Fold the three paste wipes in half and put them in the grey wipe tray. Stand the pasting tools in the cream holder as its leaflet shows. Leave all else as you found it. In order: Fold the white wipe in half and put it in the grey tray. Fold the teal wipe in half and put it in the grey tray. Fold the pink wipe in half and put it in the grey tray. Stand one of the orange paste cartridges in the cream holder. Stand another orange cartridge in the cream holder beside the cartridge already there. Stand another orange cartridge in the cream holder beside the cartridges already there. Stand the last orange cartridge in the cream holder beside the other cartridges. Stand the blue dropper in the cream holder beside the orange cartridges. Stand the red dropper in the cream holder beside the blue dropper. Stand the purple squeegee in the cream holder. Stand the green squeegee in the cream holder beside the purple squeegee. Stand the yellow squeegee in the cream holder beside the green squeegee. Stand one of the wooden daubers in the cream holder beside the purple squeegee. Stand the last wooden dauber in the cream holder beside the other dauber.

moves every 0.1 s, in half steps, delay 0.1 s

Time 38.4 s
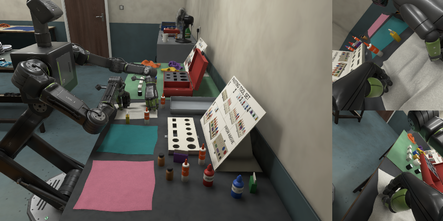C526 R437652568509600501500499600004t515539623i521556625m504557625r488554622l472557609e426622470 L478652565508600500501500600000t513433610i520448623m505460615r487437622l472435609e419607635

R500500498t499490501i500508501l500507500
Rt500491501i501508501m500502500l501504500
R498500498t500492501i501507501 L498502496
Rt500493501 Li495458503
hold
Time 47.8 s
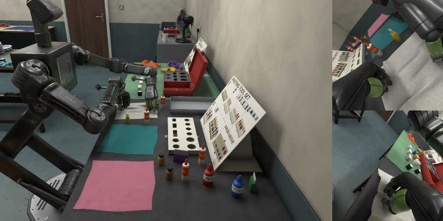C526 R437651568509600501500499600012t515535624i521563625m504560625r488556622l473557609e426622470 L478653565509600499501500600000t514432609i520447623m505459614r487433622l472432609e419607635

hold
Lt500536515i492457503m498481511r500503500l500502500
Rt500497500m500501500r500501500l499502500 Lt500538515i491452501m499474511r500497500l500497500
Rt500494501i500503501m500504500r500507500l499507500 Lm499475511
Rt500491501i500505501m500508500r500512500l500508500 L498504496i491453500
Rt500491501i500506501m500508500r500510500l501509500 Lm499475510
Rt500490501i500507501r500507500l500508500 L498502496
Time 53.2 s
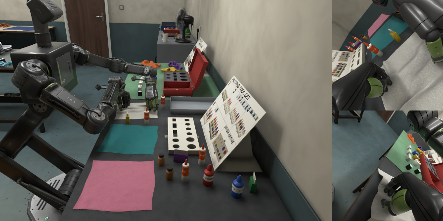C526 R437651569509600501500499600016t515532624i521564625m504562625r488558622l472560609e426622470 L478653565509600500501500600000t514432609i520447622m505459613r487431622l472429609e419607635

Rt500491501i500507500m500509500r500510500l501510500 L498502498m499471512
Rt500489500i500507500m500509500r500510500l501510500
Rt499488501i500507501r500509500l500509500 Lm499472511
R498504496t499488501i500506501 L498504498m498475511
Rt500490501i501507501 Lm499472511
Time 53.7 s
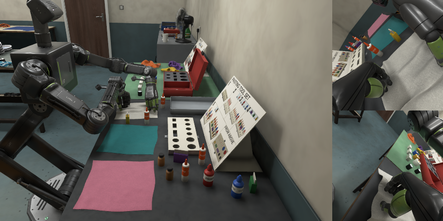C526 R437651568509600501500499600029t515526624i521568625m504572625r488571622l473573610e426622470 L478653565508600499501500600000t514433609i520447623m505459612r487428622l472426609e419607635

Rt500491501 Lm498472512
Ri501506501 Lm498475512
Rt500493501i500506501 Li491451500m499471513
Lm498475512
Ri500505500
Lm499471513
hold
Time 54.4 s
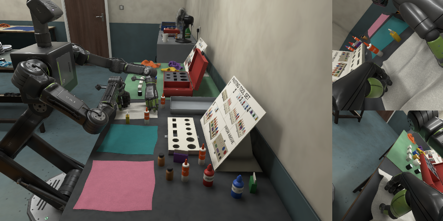C526 R437651568509600501500499600037t514521624i521573625m504572625r488573622l472574609e426621470 L478653565509600499501501600000t514433608i520447622m505459612r487428622l472426609e419607635

R500504498t501495500
R500502498t501503500i500499500m500499500r500495500l500495500 Lm498475512
Rt501509499i500496500m500497500 Lm499471513
Rt501515497i500493499m500496499 L498502498m498471513
R498502498t501516497i500493499m500496499r500498500l500498500 Lm497473513
Rt501508498m500497499r500497500l500497500 Lm498471513
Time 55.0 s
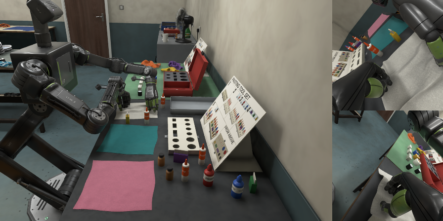C526 R437652568509600501500499600021t516533622i521569625m504568625r488568622l472569610e426621470 L478653565508600499501501600000t514433608i520447623m505459612r487428622l472426609e419607635

Rt499489503i500503501m500504501r500505500l500505500 L498504496
Rt499486503 Lm499473512
Ri500505501 Lm498471513
Rt500492501 L498502498i492451500
Rt500493501i500504501 Lm499473511
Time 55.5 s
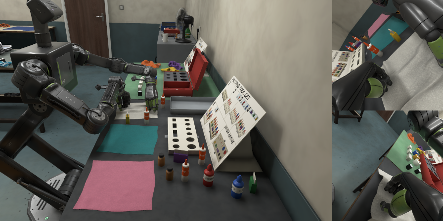C526 R437651568509600501500499600031t515526624i521570625m504572626r488572622l472574610e426622470 L478653565508600499501500600000t514433608i520447622m505459612r487428622l472426609e419607635

Rt500493501i500504501 Lm499471513
L498504498
Rt500494500 Li492452500
Rt501494500i500504500 Lm498476511
Lm497473512
Lm498472512
Lm498471513
Rt501498501
Li492451500m499473511
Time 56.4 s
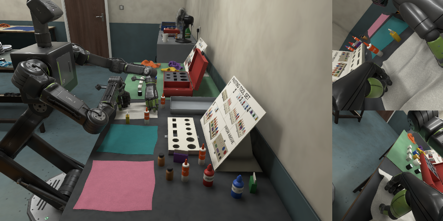C526 R437651568509600501500499600037t515520624i521572625m504572626r488573622l472574610e426621470 L478653565508600499501501600000t514433608i520447622m505459612r487428622l472426609e419607635

Lm498471513
Rt501499500
hold
Ri501501501
Li492450500
Rt501500500i501500500
hold
R498504498t500501500
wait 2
Rt500502500i499500500
Ri499499500
Li492449500
Rt500502500
hold
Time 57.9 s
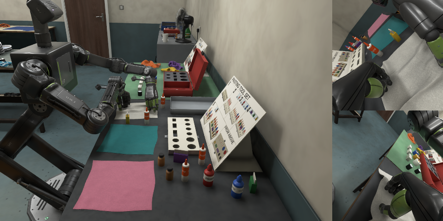C526 R437651568509600501500499600037t515520624i521573625m504572626r488573622l472574610e426621470 L478653565509600499501501600000t514433608i520446623m505459612r487428622l472426609e419607635

Rt500501500i500501500m500502500r500502500l500502500 Lt499538516i493452501m498477513r500503500l500503500
Rt501500500i500502500m500503500r500503500l500503500 Lt498543515i492449499m499471511r500499500l500499500
Rt500499500 L498502496i492447499m498469512r500496500l500496500
Ri500503500 Lm498472512
L498504496t498543516
Lt498542516m498468514
Ri501503501 Li492448498m498470512
L498502496m498473512
Rt500498500i501504501 Li492449498m497472512
Rt500498500 L498502496t499543516m498469514
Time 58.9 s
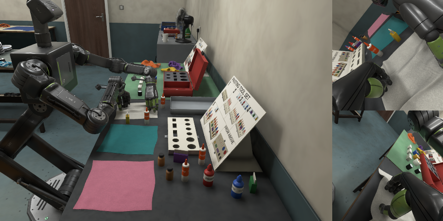C526 R437651568509600501500499600039t515520624i521573625m504575626r488575622l472577610e426621470 L478653565508600500501500600000t514432608i520446623m505459611r487425622l472423609e419607635

Lt498543516m498473513
L498502496t500543516m498469514
Ri500505500 Lt498543515
Rt500497500 L498504496t500543515i492448499
Lt500543516
R498504498t500497501i500505501 Lt498542515
Lt499542515m498473512
Ri500506501 Lt500542516i492447499m497472512
Rt500496501 L498502498t498542515m498469513
Lt500542515m498473512
R498504498 Lt498542516m498473513
Rt500495500 L498504496t500542516
R498502498i500506500 Lt499542516
Lt500542516
Rt500495500 Li491447499
R500504498
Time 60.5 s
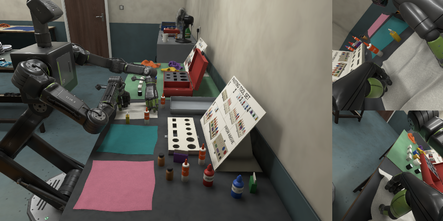C526 R437651568509600501500499600041t515519624i521574625m504575626r488575622l472577610e426621470 L478653565508600499501500600000t514433608i520446622m505459611r487425622l472423609e419607635

Ri501506501 L498502498t498542516
hold
hold
Lt500543516
Rt500497501 Lt498542516
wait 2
R498504498t500497500 Lt500543516
Lt498542516
R498502498t500497500 Li491448499
Ri500506500
R498504498
L498502494t500543516i491449498
Rt500498500 Lt498542516
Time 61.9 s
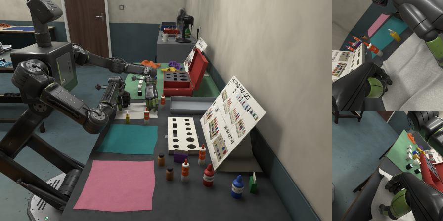C526 R437651568509600501500499600042t515519624i521575625m504575626r488575622l472577610e426621470 L478652566508600500501500600000t514433608i520445623m505459611r487425622l472423609e419607635

Li492450498
Lt499542516
Ri500505501
R498502500 L498502496i492450499
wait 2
R498504498 L498504498t500543516
Lt498542516
hold
Lt500542516
Rt501497501i500507501m500501500r500501500l501502500 Lt498543516i492452500m498471514r500503500l500503500
Rt501495501i500509501m500503500r500503500l501503500 Li492451500m498475513r500502500l500502500
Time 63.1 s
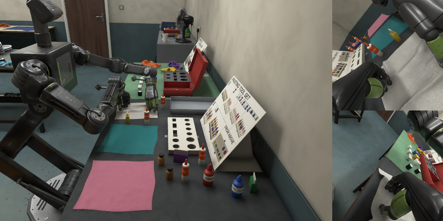C526 R437651568509600501500499600042t515519624i521575625m504575626r488575622l472577610e426622470 L478653565509600499501500600000t514433608i520446622m505459611r487425622l472423609e419607635

Rt501494500i501509500 Lt497549515i491447498m497468513r500497500l500496500
Lm498467512l500495500
R498502500t501493500i501510500
R498502500 Lt497547515m498471512
Rt501493501 L498502498t497550516
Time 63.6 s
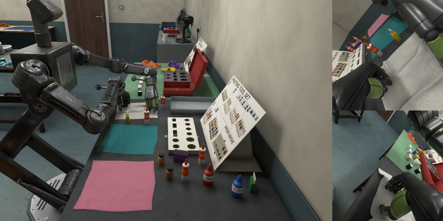C526 R437651568509600501500499600046t515516624i521576625m504578626r488578622l473580610e426621470 L478653565508600499501501600000t514433608i520446622m505459610r487423622l472420609e419607635

Ri500510500 Lt497547515m497467514
Rt500495500 Lt497550516m498465515
R498504498 L498504498t497547515m498468513
Rt500496500i500500501 Lt497550516m498470514
Rt500507499i500495500m500498499r500497500l500497500 Lt497547515m498470513
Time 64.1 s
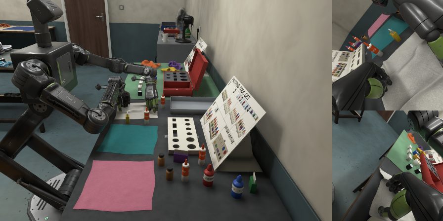C526 R437651568509600501500499600053t515514624i521585625m504578626r488578622l473580610e426621470 L478653565509600499501501600000t514433608i520446622m505459610r487422622l472420609e419607635

Rt501519497i500489499m500495498 Lt497550516m497467514
Rt502530493i499483498m500492498 Lt497546515m498465515
Rt503529493i499482498m500492499r500497500l500498500 Lt497550516m498466515
R500504498t501512498i500488499m500493500r500494500l500495500 Lt497546515i490446498m498470514
Rt498475506i501506501m500508502r500503500l500503500 Lt497550516
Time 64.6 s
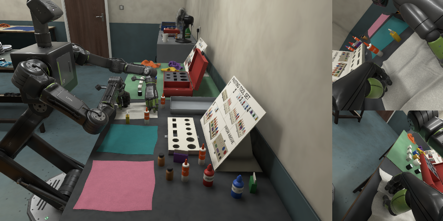C526 R437652568509600501500499600011t517544618i520570624m504569624r488574622l473576610e426622470 L478653565508600499501501600000t514433608i520446622m505459610r487422622l472420609e419607635

Ri501510502 Lt497546515m498470513
R498504496i501512501 Lt497550516m497467514
Rt500486501i501510501 L498502498t498546515m498465514
Rt500487500m500502500 Lt497550516
Rt500487500 L498504498t497546515m498467513
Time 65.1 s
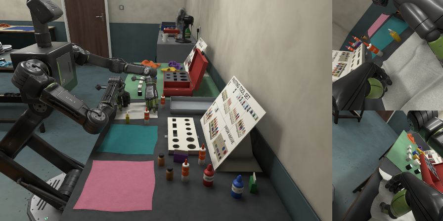C526 R437651569509600501500499600044t515520624i521579625m504577625r488578622l473580610e426622470 L478653565508600499501501600000t514433608i520446623m505459610r487422622l472420609e419607635

R500504496t500489500i500504500 Lt497550516m498470514
Lt497546515m498470513
Lt497550516m497467514
Rt501499501i500502500 Lt498546515m498465515
Rt501500501 Lt497550516m498466515
Rt501501501i500501501 Lt497546515m498470514
Lt497550516
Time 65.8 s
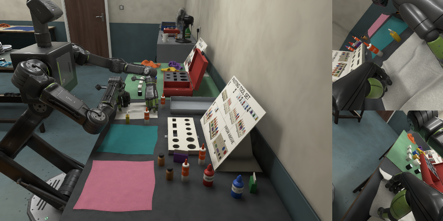C526 R437651568509600501500499600053t515512624i521580625m504578625r488578622l473580610e426622470 L478653565509600499501501600000t514433608i520446623m505459610r487422622l472420609e419607635

Rt500502500i499499500 Lt498546515m498470513
Rt500503500 Lt497550516m497467514
R498504498i499498500 Lt498546516m498465515
Rt501504500 Lt497550516m498467513
Rt501505500i500497500 Lt497546516m498470514
Rt501506500m500499500 Lt497550516
Lt497547515m498470513
Rt501507499i500496499 Lt497550516m497467514
L498502498t498546516m498465515
Rt501508499 Lt497550516m498467513
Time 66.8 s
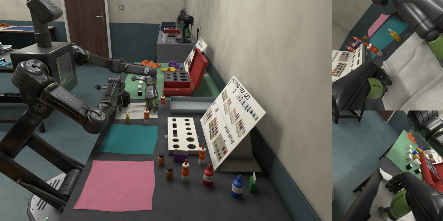C526 R437651568509600501500499600050t515513625i521578625m504577625r488578622l473580610e426621470 L478653565508600499501501600000t514433608i520446622m505459610r487422622l472420609e419607635

Rm500501500 L498504496t497547516i489446498m498470514
Rt501508500 Lt497550516
Ri501498500 Lt497547515m498470513
Lt497550516m497467514
Lt498546516i489447498m498465515
Ri500500501 L498502496t497550516m498467513
Lt497547516m498470514
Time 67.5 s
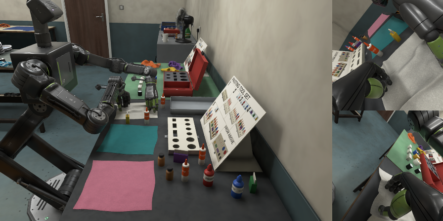C526 R437651568509600500500500600046t515516625i521576625m504577625r488578622l473580610e426621470 L478653565508600500501500600000t514433608i520446623m505459610r487422622l472420609e419607635

Rm501501501 Lt497550516m498470513
Ri500501500 Lt497547516m498465515
R498502498t501502499i500502500 L498504496t497550516m498466515
Rm500501500 Lt497547516m498470514
R498504498m499500500r500499500 Lt499542516i490450499m498468515r500503500l500503500
Rt500496500i500506500m500504499r500503500l500503500 L498502496t499539516m498470514r500504500l500504500
Rt500494501i500507500m500505500 Lt499547516i489447498m497465514r500496500l500496500
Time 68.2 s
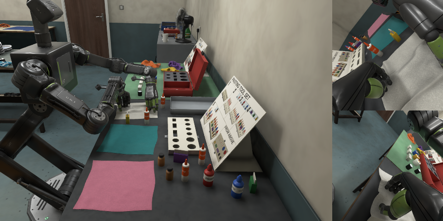C526 R437651568509600501500499600042t516520624i521576625m504578626r488577622l473580610e426622470 L478653565508600500501500600000t514433608i520446623m505459611r487424622l472422609e419607635

Rt500493501i500508500m500505500
Rt500492501i500507500 Lt499548516m497465514
Rt500492501 L498504496t499547516
Rt500491500i499500500m500499500 Lt499548516
R500504496t500490500i500497500 Lt499547516i489448497
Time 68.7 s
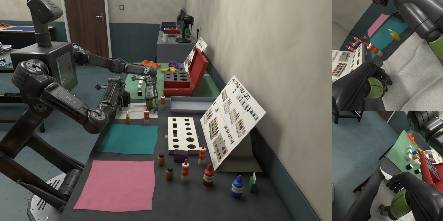C526 R437651569509600501500499600051t515518624i521584625m504582625r488580622l473582610e426622470 L478652565509600499501500600000t514433608i520445623m505459611r487419622l472417609e419607635

Rt500490500m500498500 L498502496t499548516
Ri500497500m500499500 Lt499547516
Rt500492500i500497500 L498502496t499548516
Ri500497500 Lt499547516
R500506494t500494501i500496500 L500504496t499548516m498463514
Rt500499501i500498500r500496500l500496500 Lt499547516
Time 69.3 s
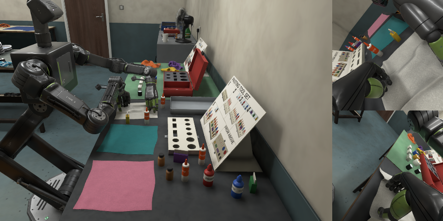C526 R437651569509600501500499600056t515511624i521582625m504581625r488580622l473582610e426622470 L478653565508600500501500600000t514433608i520446623m505459611r487419622l472417609e419607634

Rt500507500i500497500m500498500 Lt499548516
R500504496t501512499i500495500m500496500r500496500l500496500 L498502498t499547516
Rt501512499r500497500 Lt499548516
Rt501509499r500497500l500497500 Lt499547516
Ri500495500m500497500r500496500l500496500 L498504498t499548516
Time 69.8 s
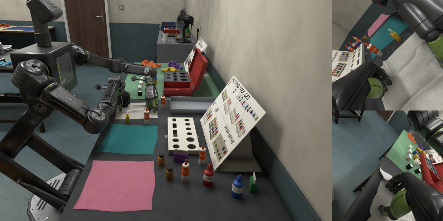C526 R437651568509600501500499600044t515520624i521579625m504577625r488575622l473578610e426621470 L478653565508600500501500600000t514433608i520446622m505459611r487419622l472417609e419607634

Rt500502500r500496500l500496500 Lt499547516i489447498
Rt500501500l500497500 Lt499548516
Rm500499500r500498500l500498500 Lt499547516
R498506496t500499500r500498500l500498500 Lt499548516i489446498
Lt499547516
Lt499548516
L500504496t499547516
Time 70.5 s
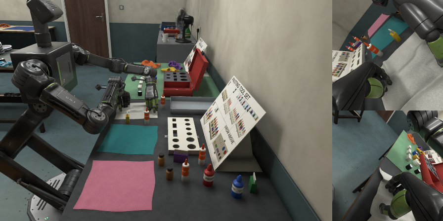C526 R437651569509600501500499600041t515521624i521578626m504574625r488569622l472572610e426622470 L478652565508600499501500600000t514433608i520446623m505459611r487419622l472417609e419607635

R500504494 Lt499548516i489447497
Ri500497500 L498502496t499547516
Lt499548516
Lt499547516
Rt500499501 Lt499548516
L498504496t499547516
Lt499548516
Rm500499500r500499500l500499500 Lt499547516
Rt500499500i500496500 Lt499548516
Rm500499500l500499500 Lt499547516
Rm500499500r500499500 Lt499548516
Rl500499500 Lt499547516
L498502498t499548516
Lt499547516
R498504496 Lt499548516
Lt499547516
L500504496t499548516
Lt499547516
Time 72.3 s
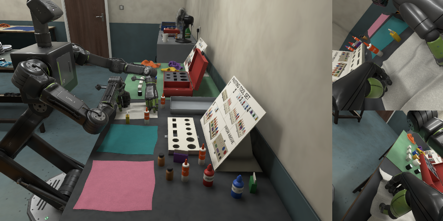C526 R437651569509600501500499600039t515521624i521577626m504572625r488568622l472570610e426622470 L478653565508600499501500600000t514433608i520446623m505459611r487419622l472417609e419607635

Lt499548516
R500506496 L498502498t499547516
Lt499548516i488446497
Lt499547516
R498504496 Lt499548516
L500504496t499547516
Lt497549516i489445497m497470513r500503500l500504500
Rt500499500i500498499m500501500r500502500l500501500 Lt499540516i489449499m498470514r500507500l500506500
Rt500495500i500502499m500505500r500508500l500508500 L498502498t499548516i488442496m498460514r500496500l500496500
Rt500490500i501506499m500510500r500513500l500513500 Lt499549516l501495500
Rt500489500i500507500m500510500r500513500l501511500 Ll500494499
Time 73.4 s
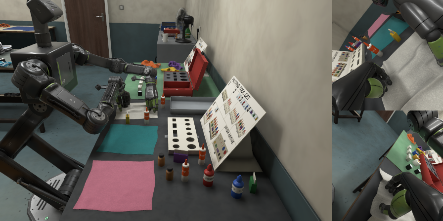C526 R437651569509600501500499600040t515521624i521577625m504575625r488573622l472575610e426622470 L478652565508600500501500600000t514433608i520446623m505459611r487420622l472417610e419607635

R500500496t500488500i500506500l501507499
Rt500488500i500504500l500504499 Li488442495l500499500
R500498496t501490500
hold
Rt501497501i500502501
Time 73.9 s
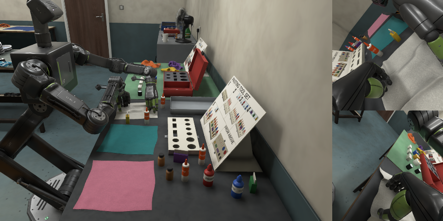C526 R437651568509600501500499600062t515507624i521584625m504583625r488583622l473585609e426621470 L478653565508600500501500600000t514433608i520446623m505459611r487416622l472414609e419607635

Rt500499501i500500501
Ri500499500
R498502498t500507500i500497500m500499500r500496500l500495500
Rt501518498i500492499m500496499
R498504498t502530496i500486499m500493499 L500504496
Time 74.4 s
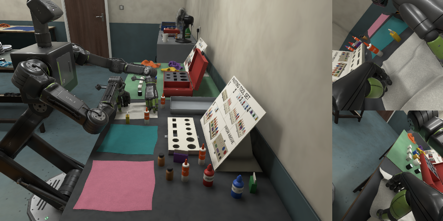C526 R437651568509600501500499600057t515510625i521583625m504582625r488580622l472581609e426621470 L478653565508600500501500600000t514433608i520446623m505459611r487416622l473414609e419607635

Rt502531494i500484498m500491499r500497500l500497500
Rt501518496m500491499r500492500l500493500
Rt500502500i500492499m500493500r500490500l500490500
Rt498472504i500515501m500510501r500507500l501505500
R500504496t498473504i500518501 L498502496
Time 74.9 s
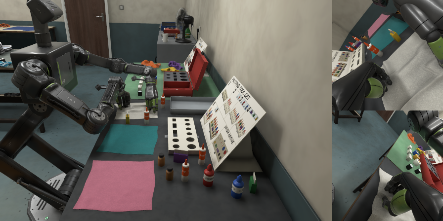C526 R437652568509600501500499600026t516531622i521570624m504573624r488573622l472574609e426622470 L478653565508600499501500600000t514433608i520446623m505459611r487416622l473414609e419607634

Ri500520501
Rt500486501i501514500m500505501l500504500 Li487442495
Rt500486501l499503500
Rt500485501i500503500l499503500 L498504496
Rt500484501i500502500
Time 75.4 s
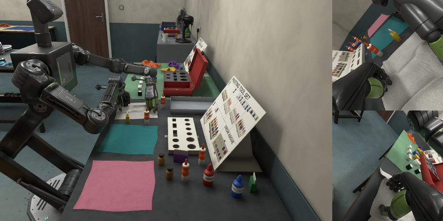C526 R437651569509600501500499600054t515517624i521589625m504584626r488583622l472585609e426622471 L478652565508600499501500600000t514433608i520446623m505459611r487416622l473414609e419607634

Rt500483500i500501500
R500506494t500484500i500499500
Rt500484499i500497500
R500504494t500485499i500496500m500501500
Ri500496500
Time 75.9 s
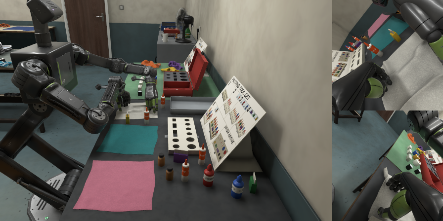C526 R437651569509600501500499600067t515504624i521588625m504583625r488583622l472586609e426621471 L478653565508600499501500600000t514433608i520446623m505459611r487416622l473414609e419607634

Ri500495500 L500502498
R498504496t500504500i500494500
Rt501506500i500494500
Rt501508500i500494500 L498504496
R500506496t501508500i500494500m500501499
Rt501508500i500494500
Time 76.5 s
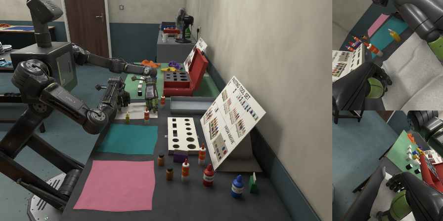C526 R437652568509600501500499600066t515504624i521586625m504584625r488583622l472586609e426622470 L478652565508600500501500600000t514433608i520446623m505459611r487416622l473414609e419607634

R500504496t501508501i500493500
Rt501509501m500499500
Rt501509501i500493500m500499501
hold
Rt500509500
R498504498t500509500
Rt500510500i500497501
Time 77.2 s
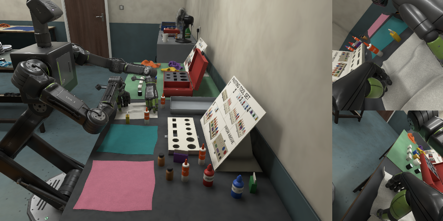C526 R437651568509600500500499600060t515508625i521581625m504583625r488583622l472586609e426621470 L478652565508600500501500600000t514433608i520446623m505459611r487416622l473414609e419607634

Ri500498501
R498504498 L498502496
R498504498i500500499
hold
Rt501503500i500501500
Rt501502499i500502500 L500504496
Ri500502500
Rt501501499i500503500
Rt501500500
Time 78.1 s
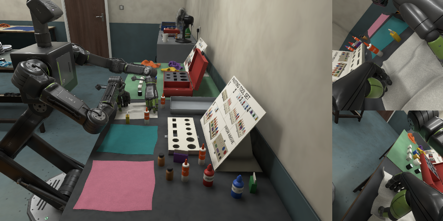C526 R437651568509600501500499600054t515514624i521581625m504583625r488583622l472586609e426621470 L478652565508600500501500600000t514433608i520446623m505459611r487416622l473414609e419607634

Rt501499500i500504500 L498502498
hold
R498504498t502498501i500505501
hold
Rt501497501i501505500 L500504496
hold
Rt501496500
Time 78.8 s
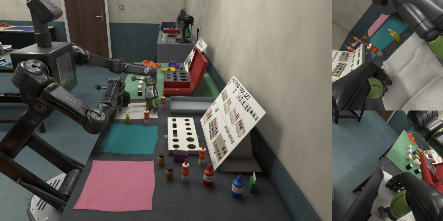C526 R437651568509600501500499600056t515513625i521584626m504583625r488583622l472586609e426622470 L478652565508600499501500600000t514433608i520446623m505459611r487416622l473414609e419607634

Rt502496500
Rt502496500i500501500 Li488442495
Rt502495500i499500500
hold
Rt502494500i500499500
Ri500499500
Ri500499500
Rt502494500i500498500
hold
Rt502493500
Ri500498500
L498502496i487442495
Rt502494500i500498500 L498496500
Ri499498500 L494484502
Ri499498500 L492468506
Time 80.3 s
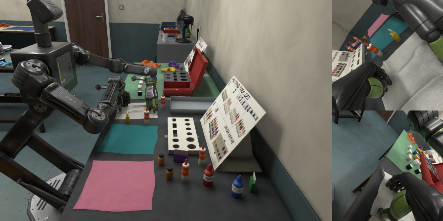C526 R437651569509600501500499600059t515510624i521584625m504583625r488583622l472586609e426621470 L478652566508600500501500600000t514433608i520444624m505459611r487416622l473414609e419607635

Rt502494500 L490456510i497462500
R498504496i500498500 L490458510i500471501
L492468508i501473502m498459514
L496480504t498550517i501471503
Lt499544513m498471510
